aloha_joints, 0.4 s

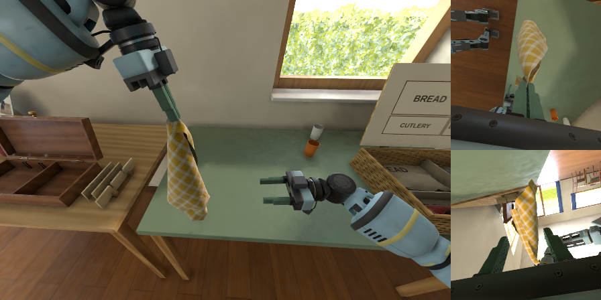R joints 64 48 -50 98 138 -52 -82, 483 -106 149, 0 99 -12, -100 0 0, 60. L joints 132 33 -73 89 113 -104 -26, 491 134 395, -1 -24 -97, 100 0 -1, 1. Torso joints 423. Base. Head 3 39. Camera 191 4 542, 78 4 -63, 5 -100 0
[2.311, 0.576, -1.272, 1.546, 1.969, -1.815, -0.449, 0.01, 1.111, 0.833, -0.878, 1.717, 2.406, -0.909, -1.437, 0.55, 0.423, 0.000, 0.000, 0.000, 0.050, 0.680]

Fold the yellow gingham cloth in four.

[2.311, 0.576, -1.272, 1.545, 1.970, -1.816, -0.450, 0.00, 1.111, 0.834, -0.878, 1.717, 2.407, -0.909, -1.437, 0.55, 0.423, 0.000, 0.000, 0.000, 0.051, 0.680]
